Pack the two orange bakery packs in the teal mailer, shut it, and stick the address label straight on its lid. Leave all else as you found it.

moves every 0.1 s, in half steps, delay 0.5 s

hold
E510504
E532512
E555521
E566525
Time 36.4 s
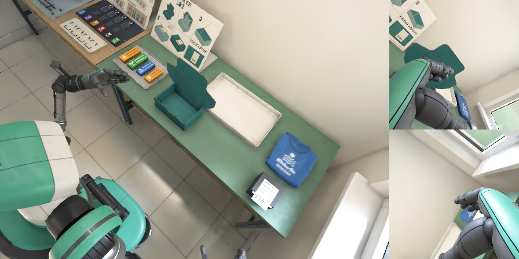C564 R537671237510492599599500490096t515488623i521606624m504606625r487607622l472604602e465747215 L437671379585489449448498415096t515512623i521394624m504394625r487393622l472396602e357749346

E554521
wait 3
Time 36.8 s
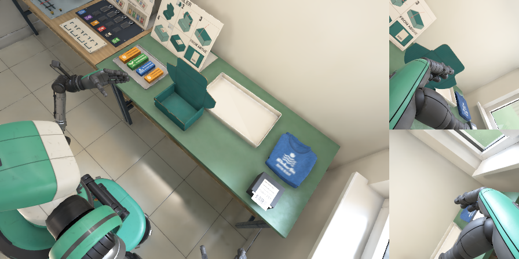C564 R537671237510492599599500490096t515488623i521606624m504606625r487607622l472604602e465747215 L437671379585489449448498415096t515512623i521394624m504394625r487393622l472396602e357749346

hold
hold
hold
hold
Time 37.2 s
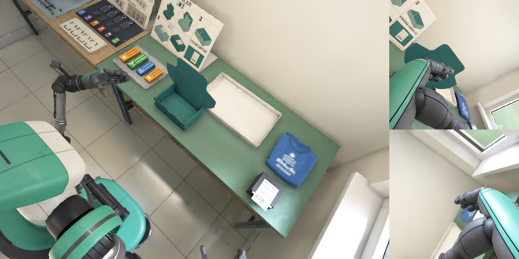C564 R537671237510492599599500490096t515488623i521606624m504606625r487607622l472604602e465747215 L437671379585489449448498415096t515512623i521394624m504394625r487393622l472396602e357749346

R499494499 L499492499e493492501
R497480497e495480494 L497478497e480476505
R496462496501500499500e489464491 L496462496501500499500e470456503
R496450496e489454488 L496450498e470444503
R499446499e492448488 L497446500e474438504
R500452500e492450491 L500452500e477442502
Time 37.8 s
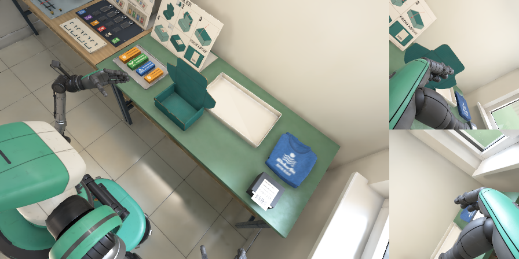C564 R537670237510492599599500490096t515488623i521606624m504606625r487607622l472604602e465746215 L437670379585489449448498415096t515512623i521394624m504394625r487393622l472396602e356748346

R501458501e492454494 L500458500e479446497
R501462501e489458497 L500462500e482450495
R501460501e490456495 L501460501e483450496
R500462500e490456495 L501462501e483448496
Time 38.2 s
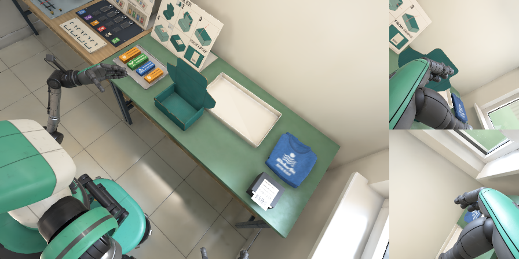C564 R536662236510491599600499490096t515488623i521606624m504606625r487607622l472604602e464740213 L437661378585488448448500415096t515512623i521394624m504394625r487393622l472396602e352740347

R501464501e489456494 L501466501e480450496
R503472503e486460496 L501474504e479454492
R503486503499500501500e486472499 L501488504499498501500e478466490
Le486484496
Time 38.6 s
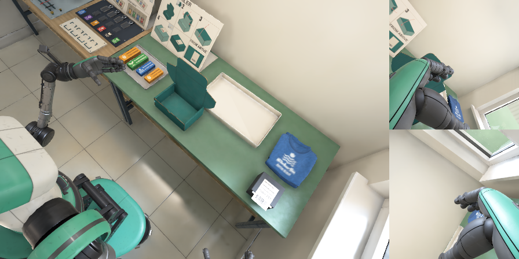C564 R536651236510491599599499490096t515488623i521606624m504606625r487607622l472604602e462727211 L437650378585488448448499415096t515512623i521394624m504394625r487393622l472396602e346725347

hold
hold
hold
L499498499
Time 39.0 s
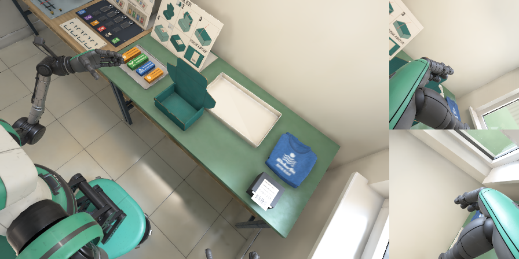C564 R537645237510491599600499490096t515488623i521606624m504606625r487607622l472604602e460720210 L437645379585488448448499415096t515512623i521394624m504394625r487393622l472396602e343717346

L499498499 B503501500
B511502500
B521504499
B529506499
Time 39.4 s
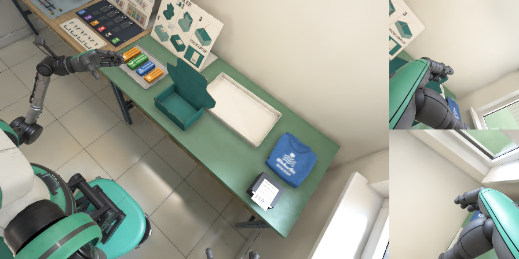C564 R537646237510492599600500490096t515488623i521606624m504606625r487607622l472604602e459719210 L438645379585489449448498414096t515512623i521394624m504394625r487393622l472396602e341715345

B534507499
B535507499
B533507499
B527506499
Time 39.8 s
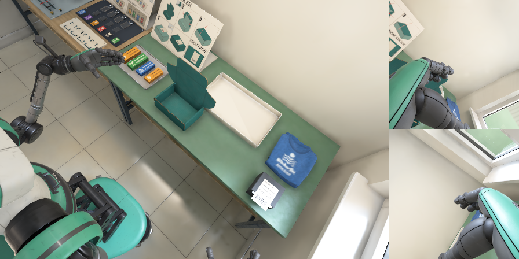C564 R537645238510491599600499490096t515488623i521606624m504606625r487607622l472604602e460719212 L438645380585488449448499414096t515512623i521394624m504394625r487393622l472396602e342716347

B519504499
B509502500
hold
hold
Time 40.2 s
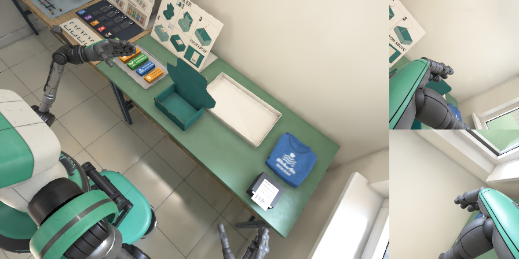C564 R547645254510492599599500490096t515488623i521606624m504606625r487607622l472604602e469719227 L448645396585488449448498415096t515512623i521394624m504394625r487393622l472396602e352716363

hold
hold
hold
hold
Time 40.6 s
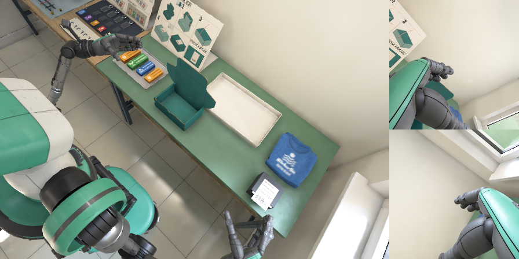C564 R549645258510492599599500490096t515488623i521606624m504606625r487607622l472604602e471719231 L451645400585488448448498415096t515512623i521394624m504394625r487393622l472396602e354715367

hold
hold
Lr500501500
Li501500500m501500500r500518501l500505503
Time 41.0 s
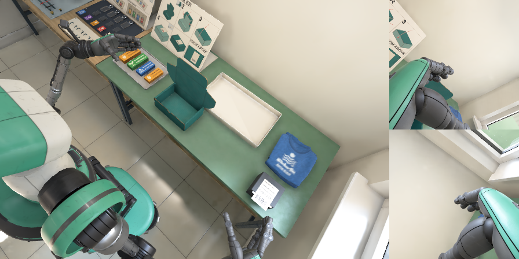C564 R549645258510492599599500490096t515488623i521606624m504606625r487607622l472604602e471719231 L451645400585488448448498415096t515512623i521394624m504394625r487393622l472396602e354716367

Li502500500r501547490l503533506
Li502500500m502500500r502562461l507560489
Lr502544450l507557460
Lr501517458l502529455
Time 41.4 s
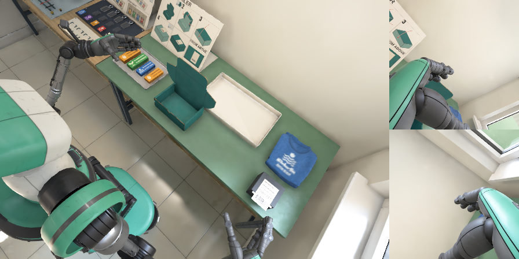C564 R549645257510491599599500490096t515488623i521606624m504606625r487607622l472604602e471719231 L450645400585488448448499415096t515512623i521394624m504394625r487393622l472396602e354715367

L500500500r501502480l501505470
Ll501499491
Ll501500498
Rr500499500 Lr500500499l500500498
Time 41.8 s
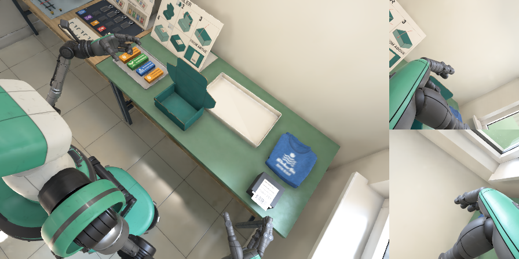C564 R549645258510492599599500490096t515488623i521606624m504606625r487607622l472604602e471719231 L450645400585488448448498415096t515512623i523394624m506394625r489458587l478456591e354715367

Ri501500500m501500500r500482501l500495503 Ll500500498
Ri502500500r501452490l503467506
Ri502500500m502500500r502438461l507440489
Rr502457449l507443460
Rr501483462l502471455
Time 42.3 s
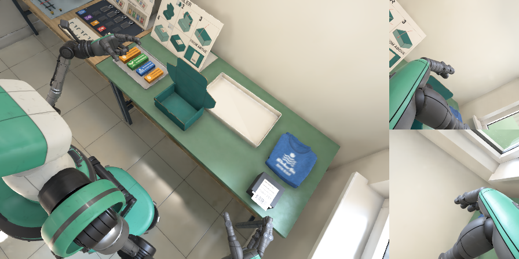C564 R549645258510492599599500490096t515488623i521606624m504606625r487607622l472604602e471719231 L450645400585488448448499415096t515512623i523394624m506394625r490460567l479461562e354716367

Rr501498481l500495470
Rl500501489
Rt500502501i501495501m500498500r500500495l501500496 L499500501t500498501i500505501m500502500
R501504510497498500500t500507501i500489501m500492500 L495506510500496503500t500493501i500511501m500508500
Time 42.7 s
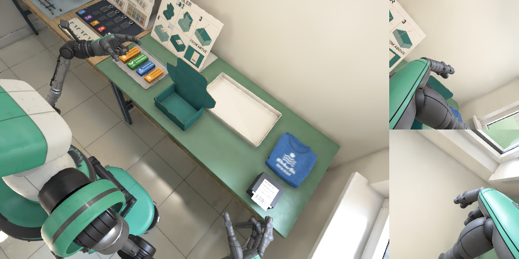C564 R549645258510492599599500490096t515488623i523605624m506606625r489547597l477555601e471719231 L450645400585488448448498415096t515512623i523394624m506394625r490460566l479461560e354716367

R499510523496496498500t500511501i500486501m500488500r500500499 L492516521500492508500t500489501i501514501m500512500
R497518535493494498500t500513501i500488500m500488500 L485530535499484514500t500487501i501512500m500512500
R495526548489492499500t500512500i500489500m500488500 L478542547499476520500t500488500i500511500m500512500
R492532563483488496500t500512500i500489500m500488500 L470552559499470525500t500488500i500510500m500512500
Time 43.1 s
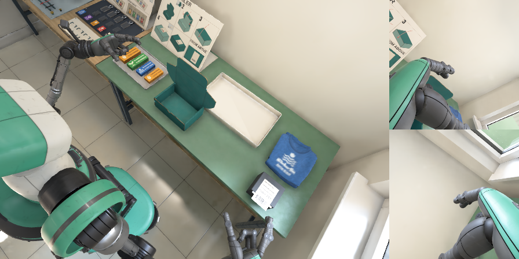C564 R549645258510492599599500490096t515488623i523606624m506606625r490540568l478539562e471719231 L450645400585488448448499415096t515512623i523394624m506394625r490460566l479461560e354716367

R493538576480484496500t500512500i500489500m500488500 L467560568500466530500t500490500i500505500m500511500
R493544582480484496500t500512500i500489500m500488500 L465564572500464533500t500495500i500504500m500505500
R493546585479484495500t500511500i500495500m500489500 L466568573498464534500t500501500i500500499m501500500
R491546586479484495500t500503500i500496500m500495500 L465568575498462534500t500493499i500505499m500503499r500500499l500500499
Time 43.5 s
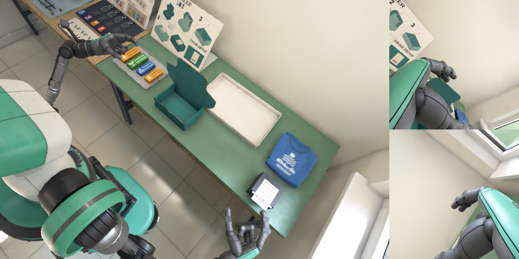C564 R549648262507495600600499492079t515499624i523591626m506595625r490540566l479539560e470719232 L449649405589493454454495411079t515501624i524409626m506405625r490460566l479461560e351715367

R490544587478484496500t500502500m500497500 L466566573500462533500t500499500i500501500m500501500r500501500
R490544587478484496500t500501500i500497500m500498500 L468566575500462533500t500494500i500503501m500504500r500500499
R493546587478484496500t500512498i500493499m500494498r500500498l500500498 L469566573498462534500t500501500i500498500m500500501r500500501
R493546587478484496500t500501500i500499500m500499500r500500499l500500499 L471568575498462534500i500499500
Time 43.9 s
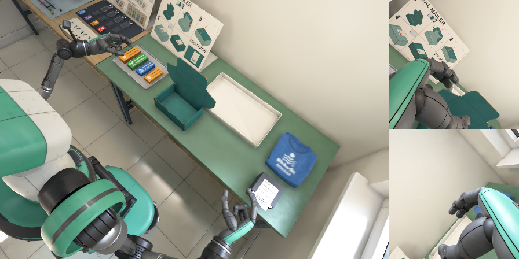C564 R546657278497508600600496503050t515513625i523577626m506580625r490540566l479539560e468720233 L442662420597513477479487403056t515489625i524418626m506418625r490460566l479461560e344713366

R493544587479484495500t500499500i500502500m500501500 L471568575498462534500i500498500m500499500
R493544587480484496500t500496501r500500501l500500501 L471568575498462534500
R491546589479484497500 L471568575500462533500
R491546589478486496500 L472568576500462533500
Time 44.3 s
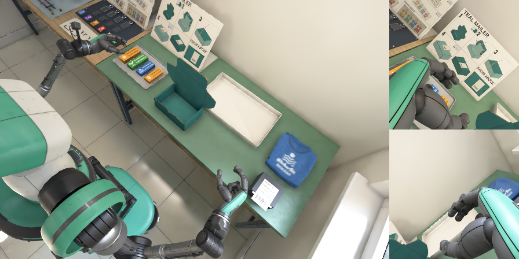C564 R544667297485524596598494517040t515518625i523573626m506573625r490540566l479539560e469720232 L435678437593535504510485402051t515486624i524421625m506420625r490460566l478461559e341711368

R493544587479486495500 L473568575498462534500
R493542587479484495500 L475568568498466531500
R493542585480484496500 L477566561500470527500e541488525
R493536573483488496500 L483558547500476521500e536488519
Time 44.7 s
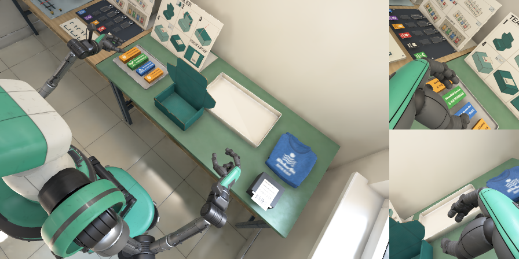C564 R541680318473541587595495532037t515521624i523573625m506572625r490540566l478539559e477717233 L426695457575559530544490410052t515487624i524419625m506420625r490460566l478461559e345709373

R494530559486490496500e525492537 L490548533499482514500e530492513
R495520542489494497500 L495534518500490508500
R497512527493496498500 L498522507
R499504514 L499508501501498501500
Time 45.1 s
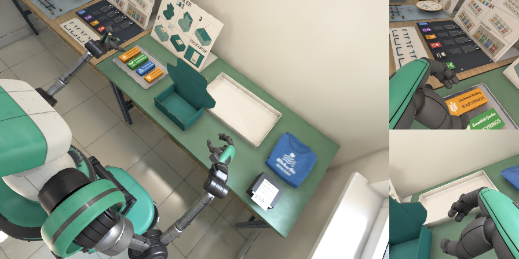C564 R539689335466554577590497543037t515521625i523573625m506573625r490540566l478539560e484714237 L420709471552573544564501423052t515487624i524419625m506420625r490460567l478461559e352707377

hold
L501500499
hold
hold
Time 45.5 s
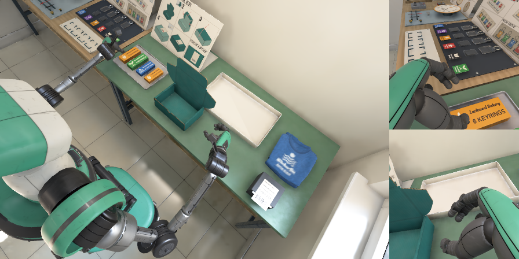C564 R537697348461563567587500550037t515521625i523573625m506573625r490540566l478539560e491712244 L417720480537578550574508433052t515487624i524419625m506420625r490460567l478461559e358706380

hold
L505506503
L512512508
L525522513
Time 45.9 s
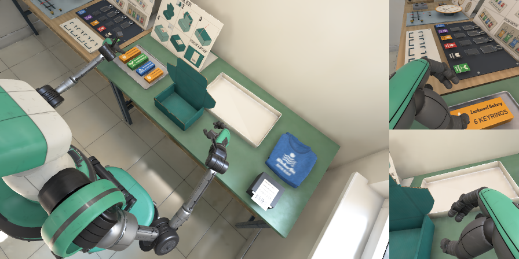C564 R537697350461564566586500551037t515521625i523573625m506573625r490540566l478539560e491711246 L417721480536578551574509434052t515487624i524419625m506420625r490460567l478461559e358706380

L532530517500502500500
L533534519
L529532517
L521528514
L512528508
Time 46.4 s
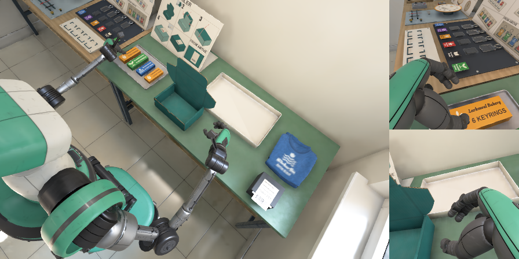C564 R537697349461564566586500551037t515521625i523573625m506573625r490540566l478539560e491711246 L418722481536578551574509434052t515487624i524419625m506420625r490460567l478461559e360706380

L507526505
L503522503
L503516503
L501514501
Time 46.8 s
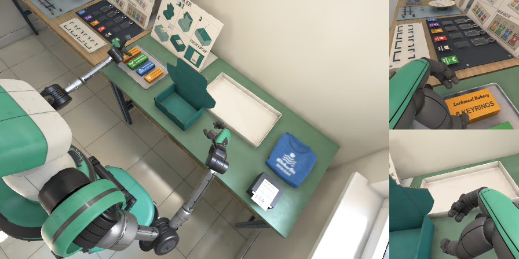C564 R537697350461564566586500551037t515521625i523573625m506573625r490540566l478539560e491711246 L426730485536578550574509433052t515487624i524419625m506420625r490460567l478461559e369705382

R500500500 Lm499498501
hold
Lm499497501
Ll501499500
